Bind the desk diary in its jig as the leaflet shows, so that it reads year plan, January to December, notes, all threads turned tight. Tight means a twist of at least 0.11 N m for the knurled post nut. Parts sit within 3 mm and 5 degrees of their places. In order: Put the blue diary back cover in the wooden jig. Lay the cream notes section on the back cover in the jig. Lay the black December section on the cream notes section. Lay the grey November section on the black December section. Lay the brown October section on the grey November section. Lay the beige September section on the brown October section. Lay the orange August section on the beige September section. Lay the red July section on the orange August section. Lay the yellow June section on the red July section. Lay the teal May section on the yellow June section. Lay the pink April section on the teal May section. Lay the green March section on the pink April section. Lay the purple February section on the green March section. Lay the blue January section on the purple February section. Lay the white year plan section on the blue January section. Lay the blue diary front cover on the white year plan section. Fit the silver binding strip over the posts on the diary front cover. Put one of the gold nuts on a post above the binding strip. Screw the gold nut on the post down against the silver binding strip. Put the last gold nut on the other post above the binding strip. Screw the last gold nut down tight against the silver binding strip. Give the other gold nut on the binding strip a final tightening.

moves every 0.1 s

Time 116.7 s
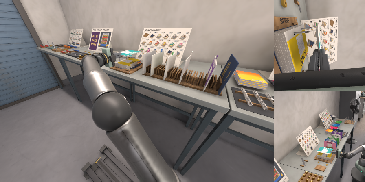C534 R472535419557500582500400500003e483544293 E491534

R500509500
R500504500
hold
hold
hold
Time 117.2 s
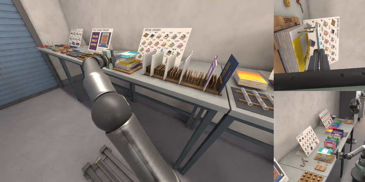C534 R472537419557500582500400500003e483544292 E491534

R500501500500501500500
R500503500
R500505500
R500506500
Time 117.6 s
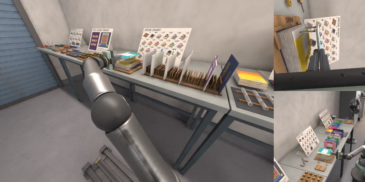C534 R472539419558500582500400500003e483544293 E491534

R500507500
R500507500
R500504500
hold
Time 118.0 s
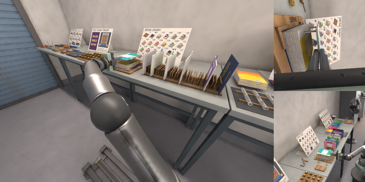C534 R472541419558500582500400500003e482544292 E491534

hold
R500505500
R500509500
R500509500
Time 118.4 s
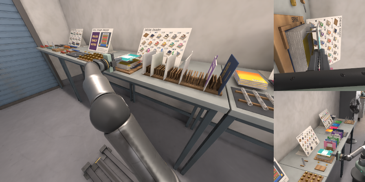C534 R472543419558500582500400499003e482544292 E491534

R500510500499500500510
R500509500498500500509
hold
hold
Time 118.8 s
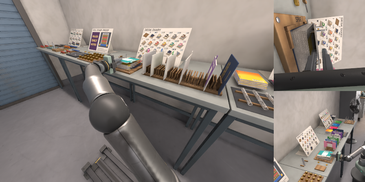C534 R472545419558500582500400499012e482544292 E491534

R500500498
R500500489e499496490
R501500480
R503497474
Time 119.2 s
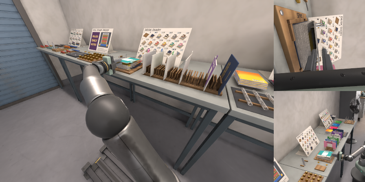C534 R472545413557500582500400500012e483542287 E491534

R506496474499501499504
R506497482496501494500
R507499490492500488500
R513500490488500483500
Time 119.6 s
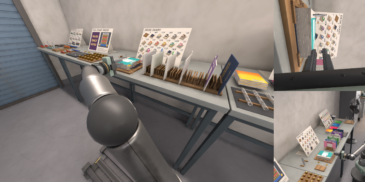C534 R475544405558500582487401509017e488537281 E491534

R519500486485500479500
R522500485483500477500
R522500485483500476500
R523500485483501476500
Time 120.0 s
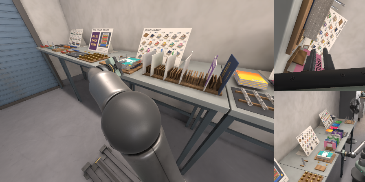C534 R485544399557500582454417532016e497531276 E491534

R523500485483501476500
R522500485483500476500
R523500485483500477500
R523500485483500477500
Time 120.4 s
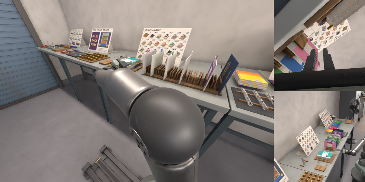C534 R493544393557500582432445548016e509527271 E491534

R522500485483500476500
R522500485484501476500
R521500485485501478500
R516500489488500483500
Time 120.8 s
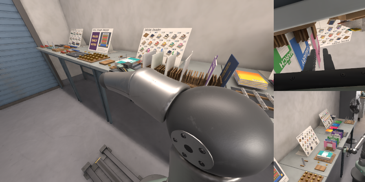C534 R503544386558500582419485557016e522524268 E491534

R512500493491500488500
R506500496495500493500
R502500498
hold
hold
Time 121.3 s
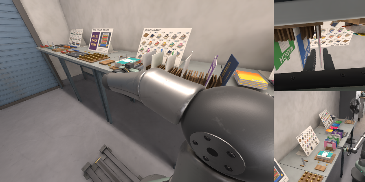C534 R506544384557500582418500557016e527523267 E491534

R507500509
R513500518
R513500518
R509500513
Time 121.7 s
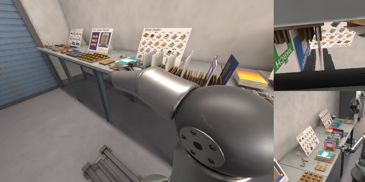C534 R510544389558500582418500558016e525524268 E491534

R505500507
hold
hold
R500500499500500500484
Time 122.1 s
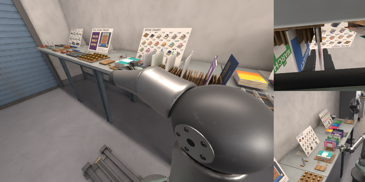C534 R512544391557500582418500557016e524524268 E491534

hold
R500500500
hold
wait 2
R500487500
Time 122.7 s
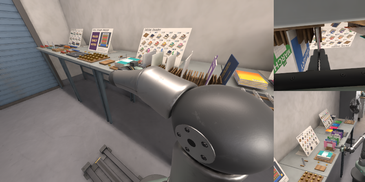C534 R511544391557500582418500557003e524524268 E491534

R500471500
R500456500501500502500
R498448501504500504500
R491453506509500512500
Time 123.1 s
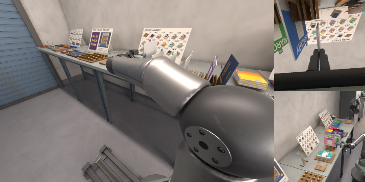C534 R511530391558501582418497558003e527523268 E491534

R482465512514500519500
R475484517517500523500e462506510
R473499519518500524500
R471506518519500525500
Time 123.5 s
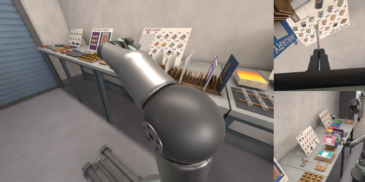C534 R501518398558500582427456552003e512526272 E491534

R475509517519500525500
R474510517518500525500
R475510517518500525500
R474510517518499525500
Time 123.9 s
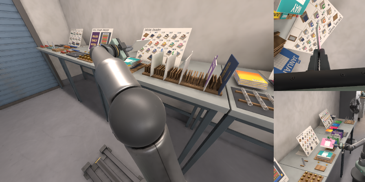C534 R490523406558500581452419535003e498531279 E491534

R473511518518499525500
R472513519518500525500
R471515520517500524500
R473517518514500519500
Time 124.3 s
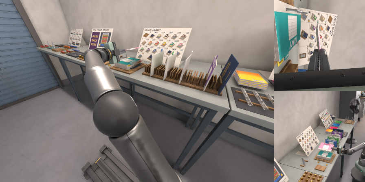C534 R480527413558501581483402513003e487540287 E491534

R477520516511500514500e478520515
R487519509506499507500e485512506
R495515503502499502500e493504499
R500508500
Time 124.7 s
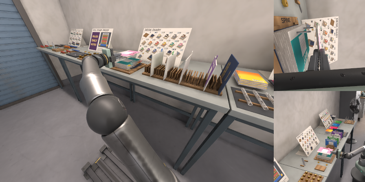C534 R472536419557500582500400500003e480545291 E491534

R500504500
hold
hold
hold
R500501500
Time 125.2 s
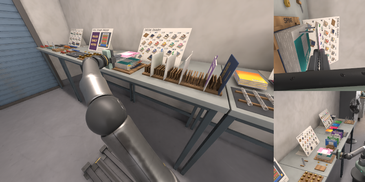C534 R472537419557500582500400500003e480545291 E491534

R501503500
R501505499
R500506499
R499507500
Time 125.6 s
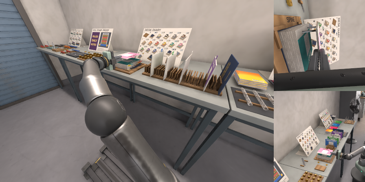C534 R472540419557500582500400500003e480545290 E491534

R500508501
R500505500
hold
hold
hold
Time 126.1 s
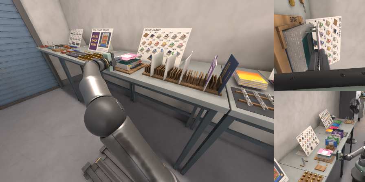C534 R472542419557500582500400500003e479545290 E491534

R500506500
R500511500500501500510
R500508500500500500509
hold
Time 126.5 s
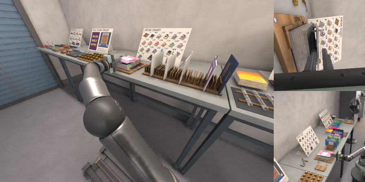C534 R472545419558500582500400500013e479546290 E491534

hold
R500500499
R500500490
R500500480
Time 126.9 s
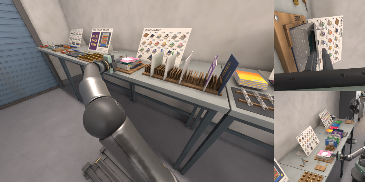C534 R472545417557500582500400500012e479544288 E491534

R502497474
R506496474499501499504
R509497480497501496500
R512499486494500491500
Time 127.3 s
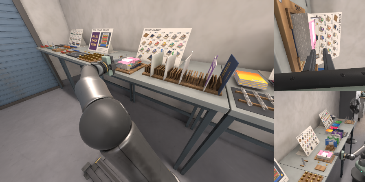C534 R474544406558500582498400502016e485538280 E491534

R520500485490500486500
R529500480488501483500e525483481
R534500477486501481500
R536501475485500479500
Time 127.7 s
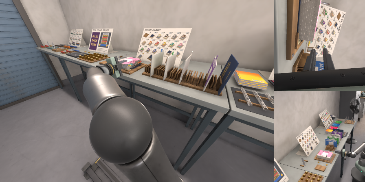C534 R485544398558500582473406519016e496531272 E491534

R538501475485500479500
R537501475485500479500
R537501475485501478500
R538500474485501478500
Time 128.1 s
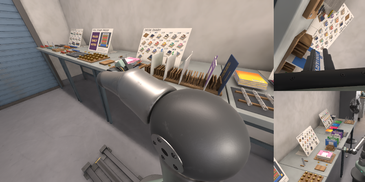C534 R502544387557500582444426539016e520524267 E491534

R538500474485501479500
R538500475485501479500
R537500475485500479500
R538500475485501479500e561511498
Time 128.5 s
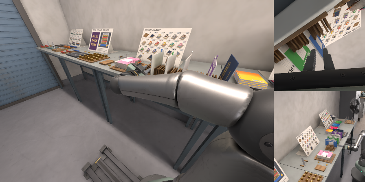C534 R518544375557500582425459552016e549525266 E491534

R537500475485501479500
R535500476486501480500
R529499480489501484500
R519499487492501489500
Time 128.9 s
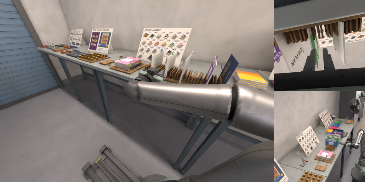C534 R531545366557500582418490557016e570531263 E491534

R510499493496501494500
R504500497
hold
R500500500500500500500
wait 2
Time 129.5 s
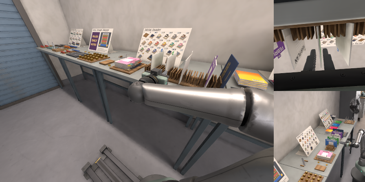C534 R535544363558500582418500558016e573532261 E491534

R507500510e502501503
R513500518e501500504
R513500518e500500502
R509499513e499500501
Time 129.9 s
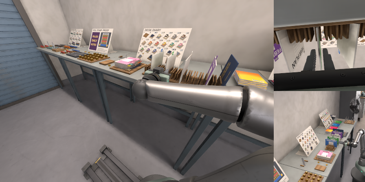C534 R539544369558500582418500558016e573532262 E491534

R505500507
hold
R500500500
R500500500500500500484
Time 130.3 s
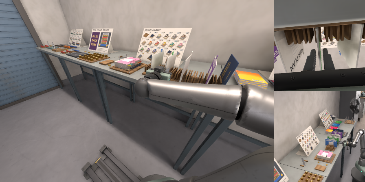C534 R540544371558500582418500558016e573532262 E491534

hold
hold
hold
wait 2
R500486500
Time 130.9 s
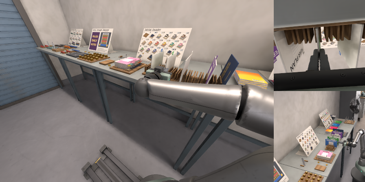C534 R540544371558500582418500558003e573532262 E491534

R500470500
R500454500e503501500
R500443500501500500500e500500502
R498438502504500504500e493497503
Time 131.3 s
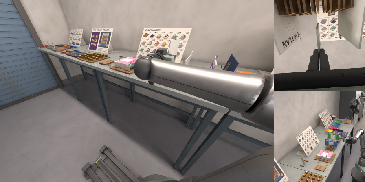C534 R540522371558501582418498558003e573532262 E491534

R492440505507500508500e483493506
R480452513510500513500e469488511
R467468522512500516500e455485513
R459488528514500519500
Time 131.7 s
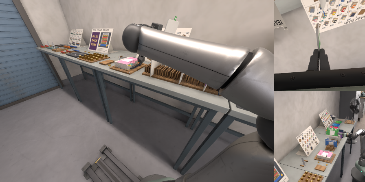C534 R532505377558501582421477556003e560527266 E491534

R457504529516500521500
R456512529517500521500
R457514529516500522500
R458514528516499523500
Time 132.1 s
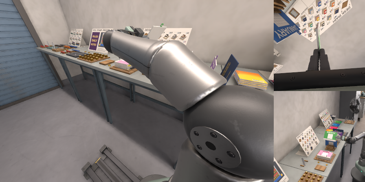C534 R511509391558501581438436545003e528523267 E491534

R459514528517499523500
R460515529517500523500
R459516529516500523500
R458517530516500522500
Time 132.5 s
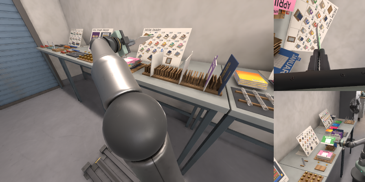C534 R493515403558500582465410525003e499530273 E491534

R458518531515500521500
R457524531514499520500
R461528528514499518500e464531529
R470533521511500514500e471527520
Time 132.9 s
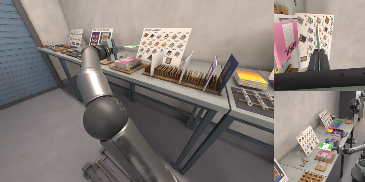C534 R477524415558500582491401507003e481543287 E491534

R480535514507500510500e480518510
R492528506504500505500
R498520502
R500510500
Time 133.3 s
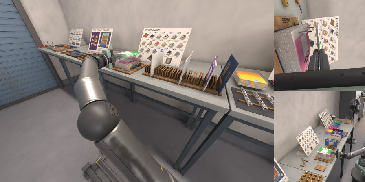C534 R472537419558500582500400500003e475548289 E491534

R500504500
hold
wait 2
R500501500
R501503499
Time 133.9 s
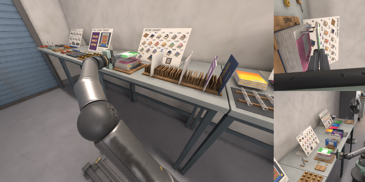C534 R472538419558500582500400500003e475548289 E491534

R500505499
R500506500
R500508500
R500507500
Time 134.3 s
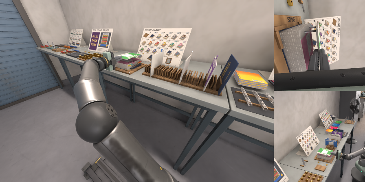C534 R472541419558500582500400500003e474548288 E491534

R500504500
hold
hold
R500504500
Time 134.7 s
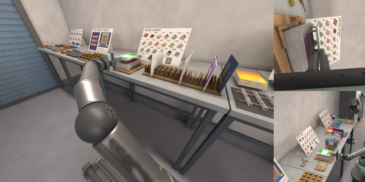C534 R472542419558500582500400500003e474549288 E491534

R500507500500500500510
R500506500500500500509
hold
hold
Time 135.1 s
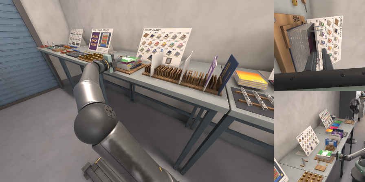C534 R472544419558500582500400500012e474549288 E491534

R500499498
R500500489
R501499479
R504497473e506488473
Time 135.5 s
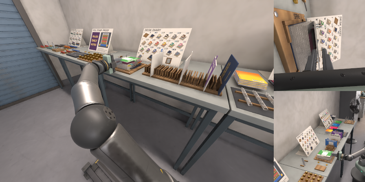C534 R472544414558500582500400500012e475546283 E491534

R507496472499500499504e509486472
R512498478497500496500e512486478
R519499483495500493500e515486482
R529500479492500488500
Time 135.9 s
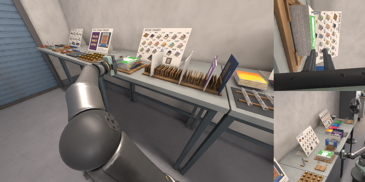C534 R477543404557500582494400504016e480540272 E491534

R539500472490501485500
R546500468489501484500
R545501469488500485500
R534502478491501489500
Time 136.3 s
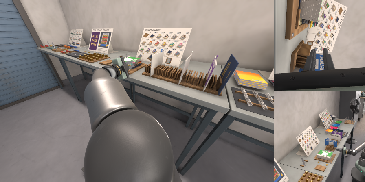C534 R496542391557500582471406520016e501528262 E491534

R520501487495501493500e531490497
R514499490497501495500e527493500
R515499490497501495500e535493506
R514500490496500495500e555494520
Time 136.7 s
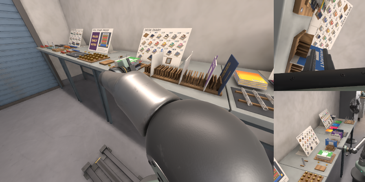C534 R503543385557500582462411526016e517524262 E491534

R513502491496500495500e568498536
R515504491495500494500
R530500483494501491500
R536499474492500487500
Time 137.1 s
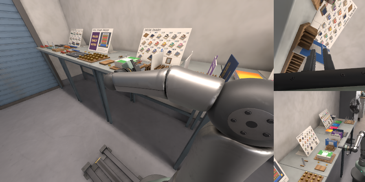C534 R511544380557501582453418533016e547525276 E491534

R546499470491501485500e571518504
R547499467490501484500e565521494
R548499467489501483500e560523484
R549499466488501483500e555526477
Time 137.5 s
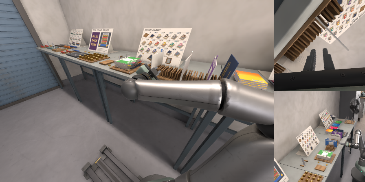C534 R531544366557500582436437544016e576535274 E491534

R549500466488501483500e551528472
R549500466488501483500e547530466
R549500467488501483500e537528450
R549500466489501483500e532531443
